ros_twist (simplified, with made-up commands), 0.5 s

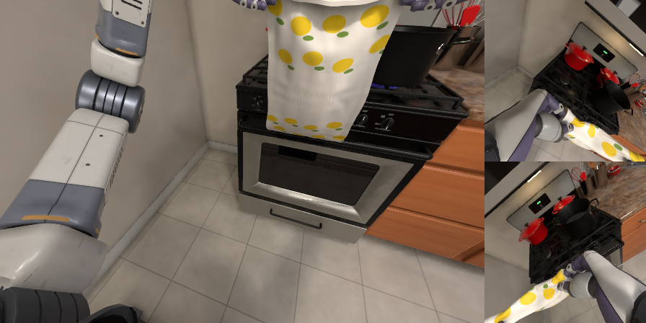R 581 -80 1188, 32 83 -45, 81 -48 -32, 0, tips 16 42 125, 23 54 127, 5 50 126, -12 47 122, -27 49 110. L 583 119 1187, 32 -83 -45, -81 -48 32, 0, tips 15 -37 125, 22 -51 126, 2 -46 125, -12 -47 122, -28 -49 110. Base. Head 19 41. Camera 129 28 1160, 71 25 -65, 33 -94 0

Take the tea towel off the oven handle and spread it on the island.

right_twist: {linear: {x: 0.001, y: 0.001, z: 0.008}, angular: {x: 0.00, y: -0.01, z: 0.01}}
right_gripper: {position: 0.000}
right_thumb: {thumb_x: 0.000, thumb_y: 0.000, thumb_z: 0.000}
right_index: {index_x: 0.000, index_y: 0.000, index_z: 0.000}
right_middle: {middle_x: 0.000, middle_y: 0.000, middle_z: 0.000}
right_ring: {ring_x: 0.000, ring_y: 0.000, ring_z: 0.000}
right_little: {little_x: 0.000, little_y: 0.000, little_z: 0.000}
left_twist: {linear: {x: -0.001, y: 0.001, z: 0.007}, angular: {x: 0.00, y: 0.00, z: 0.00}}
left_gripper: {position: 0.000}
left_thumb: {thumb_x: 0.000, thumb_y: 0.000, thumb_z: 0.000}
left_index: {index_x: 0.000, index_y: 0.000, index_z: 0.000}
left_middle: {middle_x: 0.000, middle_y: 0.000, middle_z: 0.000}
left_ring: {ring_x: 0.000, ring_y: 0.000, ring_z: 0.000}
left_little: {little_x: 0.000, little_y: 0.000, little_z: 0.000}
cmd_vel: {linear: {x: 0.000, y: 0.000}, angular: {z: 0.000}}
head: {pan: 0.00, tilt: 0.00}
